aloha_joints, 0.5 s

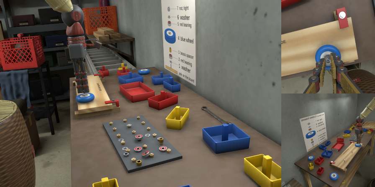R joints -9 -6 35 114 0 37 -151, 430 67 98, 0 0 -100, -33 -94 0, 12. Torso joints 210. Base. Camera 274 -959 387, 35 88 -31, 92 -39 -7
[-0.165, -0.110, 0.607, 1.993, 0.000, 0.651, -2.643, 0.09, 0.210, 0.000, 0.000, 0.000]

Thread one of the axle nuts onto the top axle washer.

[-0.165, -0.106, 0.613, 1.994, 0.000, 0.640, -2.642, 0.06, 0.210, 0.000, 0.000, 0.000]
